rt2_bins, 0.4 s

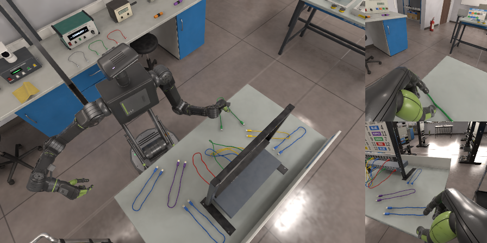R 328 -426 286, -12 63 -77, 98 18 -1, 14, tips 15 26 124, 15 67 125, 6 44 74, -10 40 66, -22 39 60. L 328 539 102, 32 57 -76, 88 -48 0, 14, tips 15 -26 125, 15 -67 126, 6 -43 74, -10 -40 66, -22 -39 59. Base. Camera 834 -121 1322, -43 24 -87, 57 82 -6

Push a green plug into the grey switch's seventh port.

0 130 127 127 128 128 128 217 128 128 128 128 128 128 128 128 128 128 128 128 128 128 128 130 127 128 129 128 128 218 128 128 128 128 128 128 128 128 128 128 128 128 128 128 128 138 89 152
